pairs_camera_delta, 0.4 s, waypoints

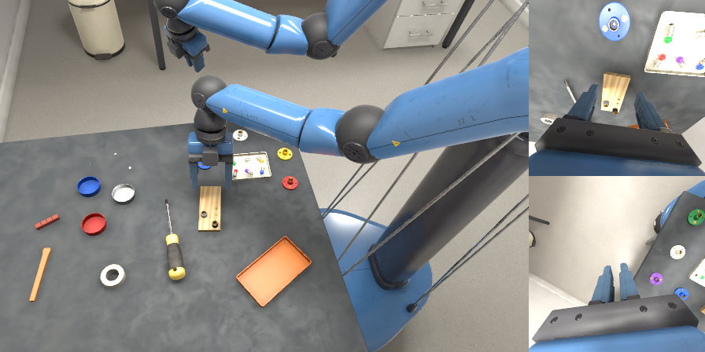R -175 -288 986, 4 30 95, 73 64 -24, 15. L -123 13 909, -7 79 60, 100 1 9, 66. Camera 809, 8 -57 -81

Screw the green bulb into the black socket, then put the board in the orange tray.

R: position x=+0 y=+0 z=+0 rotation rx=+0.0 ry=+0.0 rz=+0.1 | L: position x=-6 y=+20 z=+28 rotation rx=-3.5 ry=-0.4 rz=-1.2
